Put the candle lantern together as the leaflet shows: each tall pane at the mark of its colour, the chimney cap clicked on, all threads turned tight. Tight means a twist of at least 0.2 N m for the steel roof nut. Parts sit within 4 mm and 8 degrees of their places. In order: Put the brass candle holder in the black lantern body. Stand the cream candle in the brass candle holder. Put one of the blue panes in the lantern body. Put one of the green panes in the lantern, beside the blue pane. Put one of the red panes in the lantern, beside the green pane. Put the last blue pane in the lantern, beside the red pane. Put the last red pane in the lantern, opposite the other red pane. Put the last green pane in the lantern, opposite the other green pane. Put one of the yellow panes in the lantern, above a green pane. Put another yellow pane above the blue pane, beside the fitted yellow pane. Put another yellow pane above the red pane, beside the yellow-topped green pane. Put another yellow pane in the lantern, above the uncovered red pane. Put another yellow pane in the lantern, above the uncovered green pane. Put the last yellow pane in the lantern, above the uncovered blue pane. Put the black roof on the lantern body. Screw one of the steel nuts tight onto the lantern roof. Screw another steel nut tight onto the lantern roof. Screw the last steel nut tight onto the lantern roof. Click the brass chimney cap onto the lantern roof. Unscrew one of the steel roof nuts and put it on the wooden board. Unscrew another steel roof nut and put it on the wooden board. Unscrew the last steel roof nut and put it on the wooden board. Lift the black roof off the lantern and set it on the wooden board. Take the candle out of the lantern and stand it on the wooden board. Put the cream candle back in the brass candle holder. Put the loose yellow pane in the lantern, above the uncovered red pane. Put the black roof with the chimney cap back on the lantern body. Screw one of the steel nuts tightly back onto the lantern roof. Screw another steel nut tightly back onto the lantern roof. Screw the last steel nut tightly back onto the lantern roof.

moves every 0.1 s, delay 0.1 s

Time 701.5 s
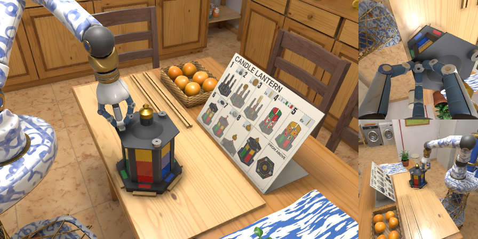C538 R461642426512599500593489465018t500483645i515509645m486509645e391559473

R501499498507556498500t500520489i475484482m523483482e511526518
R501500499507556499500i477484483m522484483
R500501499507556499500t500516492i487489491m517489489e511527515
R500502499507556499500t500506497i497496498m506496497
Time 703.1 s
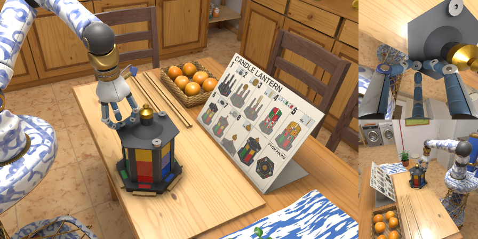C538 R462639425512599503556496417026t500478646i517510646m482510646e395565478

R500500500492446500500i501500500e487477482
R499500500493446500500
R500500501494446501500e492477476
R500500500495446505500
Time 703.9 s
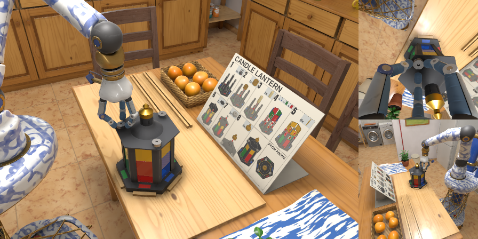C538 R462639425504600501586496551027t500479647i519511646m481511647e391547458

hold
hold
hold
R499503500e501503505
R498507501t500504499i498499500m503499500e502504505
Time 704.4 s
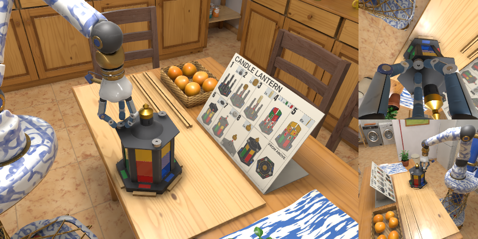C538 R461639425504600501585496553027t500479647i519511646m481511647e391547458

R499507501i496498499m504498499e502502502
R500504500t500513494i485491492m515491492e501501500
Rt500500501i500501500m503498500e501500500
Rt500507497i490494496m509495496
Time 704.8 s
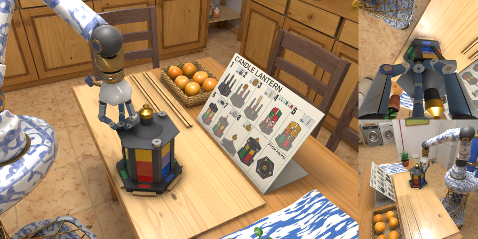C538 R461641426504600502585496552021t500482646i517510646m484509646e392548459

Rt500514494i483490491m517490491
R500500500500501500500t500516492i480488489m519489489
R500500500500507500500t500513494i484490491m515490491
R500500500500513500500t500511494i486491492m513491492
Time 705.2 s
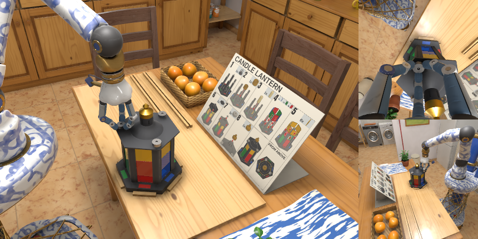C538 R461641426504600501585496552019t500483646i516510646m485509646e392548459

R500500500500515500500t500510495i487492493m512491493
R500500500501515500500i488492493m511492493
R500500500501515500500m511492494
R500500499500516500500
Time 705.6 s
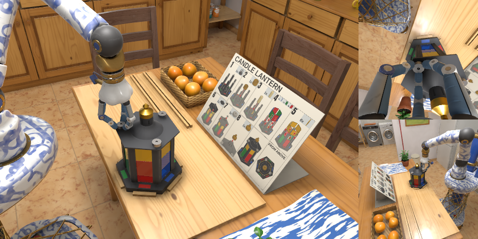C538 R461641426504600501594496533020t500483646i516509646m485509646e393550462

R500500500500516500500
R500500500501515500500t500511495i486492493m511491493e503508509
R500500500501515500500
R500500500500515500500
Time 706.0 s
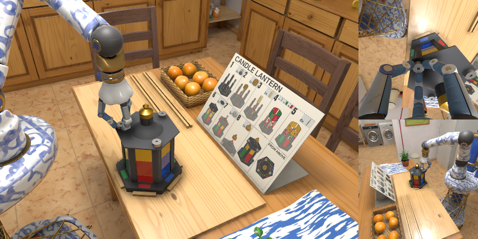C538 R461641426504600501599496509020t500483646i516509646m486510646e394554466

R500500500501516500500
R500500499501516500500
R500500499500515500500
R500500500500515500500t500513494i484491492m512490493e503509509
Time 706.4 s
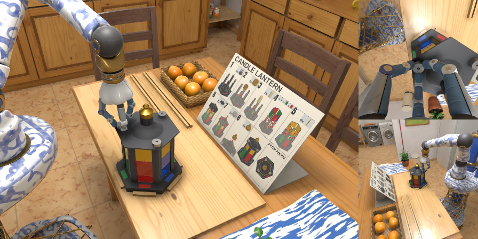C538 R461641426503600501599497485020t500483646i517509646m486509645e395556469

R500499500501516500500t500512494i485492492m511490493
R500499499501515499500
R500500499501515499500i486492492
R500500500500515500500t500513494i485491492m512490493
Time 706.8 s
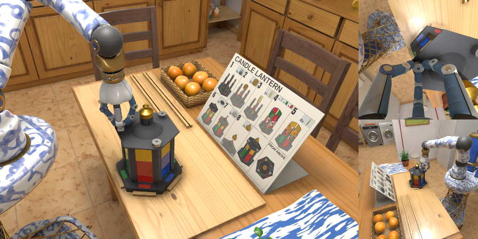C538 R461641426504600501593497462020t500483646i516509646m485509645e396560472

R500499499500516500500t500512494i486492492m511490493e504510508
R500499499501515500500
R500500499501509500500t500513494i485491492m512490493
Rt500515493i482490490m515489491
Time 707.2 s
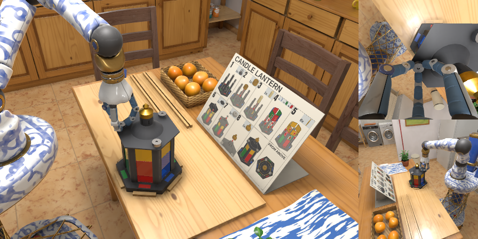C538 R461641426504600501581498442020t500482646i516509646m485509645e397563475

Rt500518491i480488488m517487489
Rt500519490i479488486m518487488
Rt500514493i484491491m513490492
R500499500t500505498i494497498m505497498
Rt500499500i501500500m499500500
Rt500499500i501501500m499501500
Rt500498500i501501500m498501500
Rt500498500i502501500m498501500
hold
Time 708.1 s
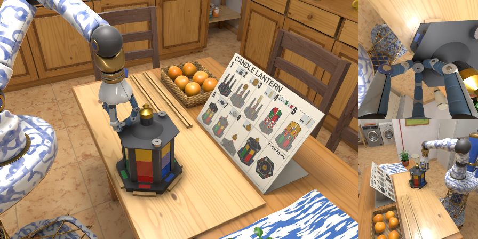C538 R461641426504600501580498440025t500479647i518510646m483510646e397563475

hold
Rt500499500i501501500m498501500
Rt500498500
Rm498501501
Ri500501500m498501501
R500499500
R500497500
R500495500500496500500
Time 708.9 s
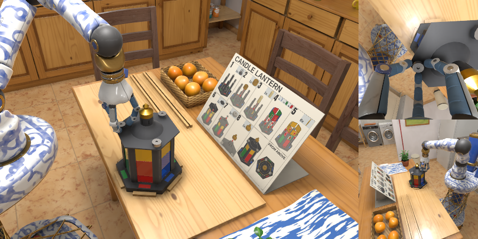C538 R461641426504600501580498440030t500477647i520511646m480512647e397563475

R500494500499478499500
R500495500498459498500e487480485
R500497501497450497500e484478481
R500499501496448497500m501499500
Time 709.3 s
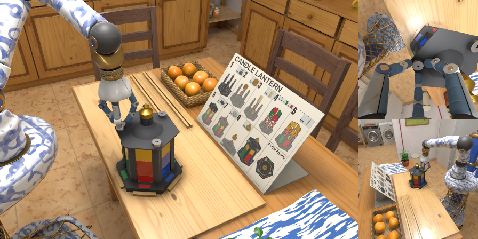C538 R461639426505600502595495469031t500477647i520512646m480512647e394558471

R500500500496449501500t500504499i495497498m505497498e492478475
R501500500497453504500t500502500i499499500m501499500
R501500500498470504500t500504499i495497498m505497498
R500499500t500499501i501501501m499501501
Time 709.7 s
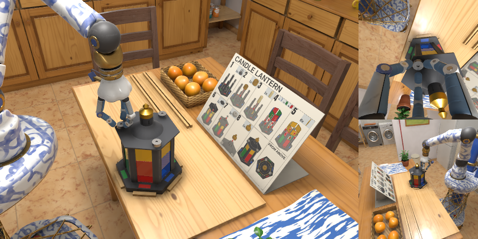C538 R461639426505600501590495544025t500479646i517510646m483510646e391548460

Re500502503
hold
hold
R499503500m499500500
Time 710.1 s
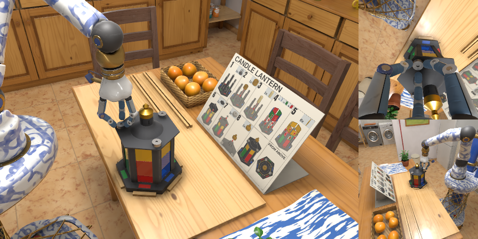C538 R461639426503600501585497552026t500478647i518511646m482511647e391548459

R499507500t500504500i498499500m502498500
R500506500t500504498i496498498m504497498
R500504499t500513494i485491492m516491492
Rt500501500i498498501m500501500
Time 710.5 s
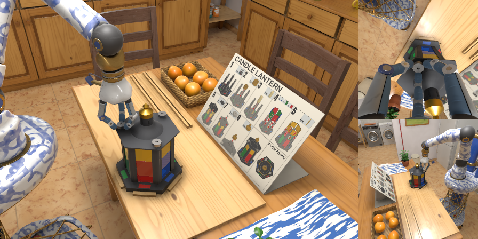C538 R461641426503600501586497552023t500480647i517510646m483510647e392548459

Rt500508498i492495497m509495496
Rt500516492i480488488m520488488
R500500500500501500500t500524486i471483478m529483479
R500500500500506500500t500519489i476486483m524486484
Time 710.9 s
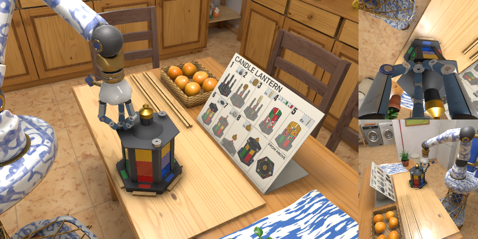C538 R461641426503600501586497552019t500483646i515509646m485509646e392548459

R500500500500512500500t500512494i483491491m516490491
R500500500501515500500t500511495i484493492m515490492
R501500500501516499500e503508511
R500500500500516500500
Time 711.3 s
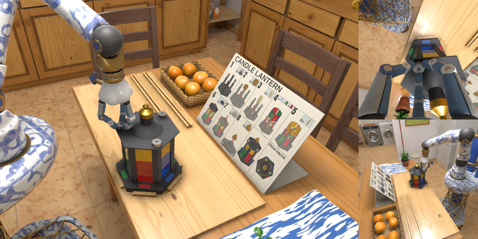C538 R461641426503600501594496535019t500483646i516508646m485510646e392550461

R500500500500515500500i482494490m515489491
R500500500501515500500t500511495i484495492m514490492
R500500500501516500500i483494491m514489492
R501500500501516500500t500510495i485495492m513490492
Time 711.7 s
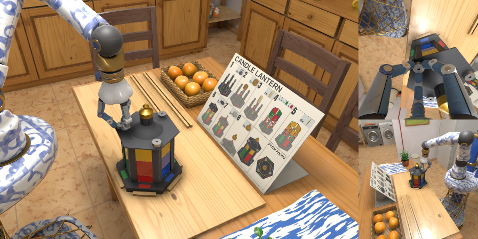C538 R461641426503600501599497512019t500483646i516508646m485509646e393553466

R500500500500515500500m513490493
R500500499500515500500
R500500499501515499500e503509509
R500500499501516499500
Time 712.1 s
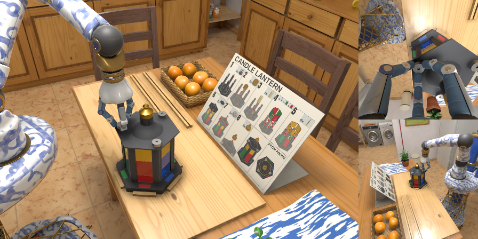C538 R461641426503600500599497488019t500483646i516509646m485509646e394556469

R500500500501516500500t500513494i482493490m515490491
R500500499501515500500t500514493i479492488m518488489
R500500499500515500500t500513494i481493490m516489490
R500500499500515500500t500514493i479492488m518488489
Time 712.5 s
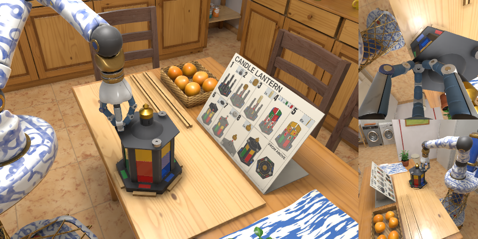C538 R461641426504600501594497465019t500483646i516509646m485509646e395560472

R500500499501515500500t500516492i477490486m520487487
R500500499501516500500
R500499499501515500500
R500499499500509500500e502507505
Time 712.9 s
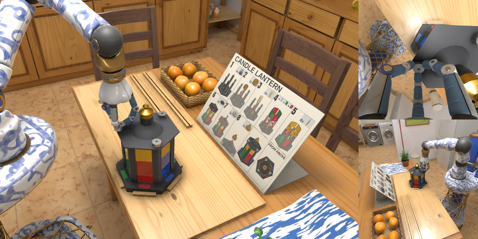C538 R461641426503600501583498444019t500483646i515509646m485508645e396562474

hold
hold
Rm520490488
Rt500512494i483491490m516493491
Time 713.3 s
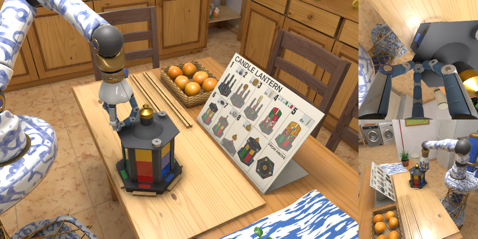C538 R461641426503600501580498440018t500483646i515510646m485506645e397564476

Rt500504498i494497497m506498497
Rt500499500i501500500m500501500
Rt500499500i501500500m499501500
Rt500498500i501500500m498501500
Rt500498500i501501500m498502500
Rt500498500
Rm499501500
Rt500499500i501500500m499501500
Rt500499500m499502501
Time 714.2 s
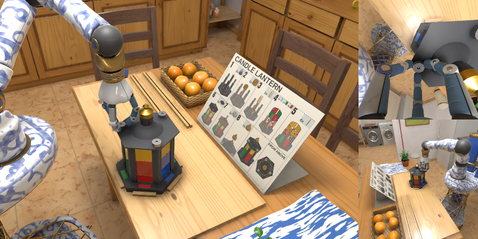C538 R461641426503600501580498440027t500478646i519511646m481509646e397564476

Rt500498500i502500500
Rm499502501
R500499500m499501500
R500497500m499501500
R500495500500497499500
R500495500500479498500
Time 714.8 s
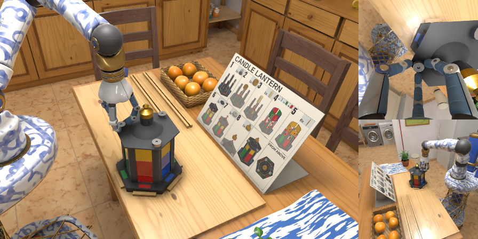C538 R461640426503600501580498440030t500477646i520511646m480511646e397564476

R500495501498461497500e487479485
R500497501496453495500e481478484
R499499501495455494500
R500499500496472496500
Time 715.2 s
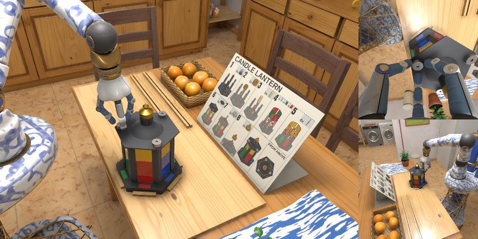C538 R461639426510600501599490494030t500477646i520511646m480511646e391556470

hold
hold
hold
R499500499
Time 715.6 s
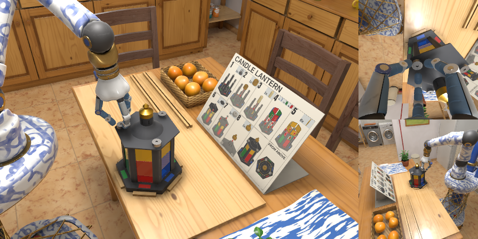C538 R461639426512599500599488510030t500477646i520511646m480511646e388553467

hold
hold
hold
R500504500
R499507499t500502500i498499500m502499500
